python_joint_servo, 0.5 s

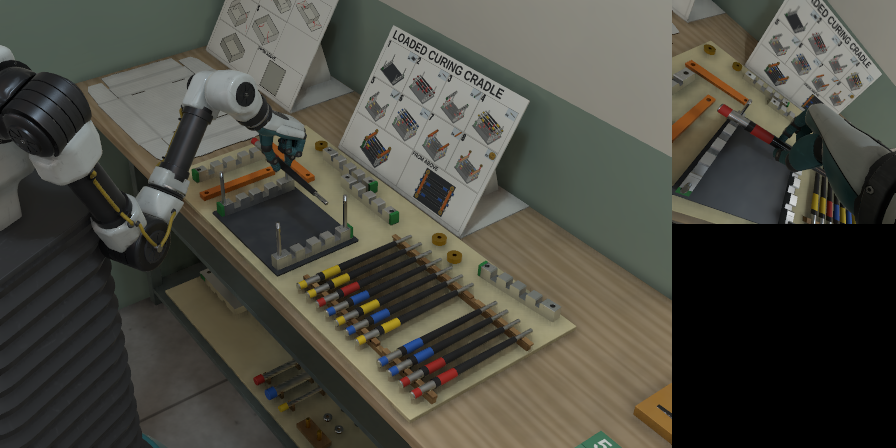R joints 19 1 114 -14 -97 19, 484 -281 147, 0 0 -100, 90 -43 0, 2, tips 16 35 125, 16 60 125, 6 45 63, -10 43 56, -22 42 51. Torso joints 348. Base. Camera -809 -1145 1138, 70 40 -59, 50 -87 0
arm.servo_j([0.340, 0.023, 1.996, -0.245, -1.701, 0.337])
arm.gripper.move(0.002)
arm.move_thumb(0.016, 0.035, 0.125)
arm.move_index(0.016, 0.060, 0.125)
arm.move_middle(0.006, 0.045, 0.063)
arm.move_ring(-0.010, 0.043, 0.056)
arm.move_little(-0.022, 0.042, 0.051)
torso.move(0.348)
base.move(0.000, 0.000, 0.000)

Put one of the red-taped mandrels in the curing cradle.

arm.servo_j([0.310, 0.022, 1.965, -0.239, -1.642, 0.345])
arm.gripper.move(0.000)
arm.move_thumb(0.017, 0.047, 0.121)
arm.move_index(0.018, 0.050, 0.121)
arm.move_ring(-0.011, 0.042, 0.056)
